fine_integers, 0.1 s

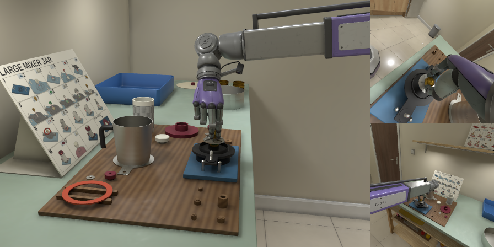R 658 5 100, -2 0 -100, -12 99 0, 21, tips 15 29 122, 24 64 123, 6 65 123, -8 30 76, -18 32 68. Base. Camera 600 928 406, 14 -94 -30, -99 -15 2
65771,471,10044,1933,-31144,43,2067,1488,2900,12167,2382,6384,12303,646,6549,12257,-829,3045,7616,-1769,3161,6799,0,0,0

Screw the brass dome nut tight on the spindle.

65724,466,10051,-2826,-31065,1,567,1600,3947,11883,2282,5784,12203,639,6059,12096,-829,2945,7216,-1569,3061,6399,-10,15,3
